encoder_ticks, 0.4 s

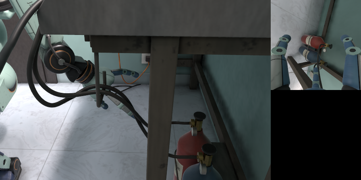R joints -67 62 103 -56 -29 38, 35 589 455, -35 61 -71, 25 80 55, 142, tips 0 -82 147, 71 41 147, -71 41 147. Torso joints 10. Camera 690 651 884, -85 -4 -52, -4 100 0
1286,2751,3220,1417,1723,2484,142,0,-82,147,71,41,147,-71,41,147,10

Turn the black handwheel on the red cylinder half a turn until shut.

1299,2877,3058,1450,1510,2419,142,0,-82,147,71,41,147,-71,41,147,10
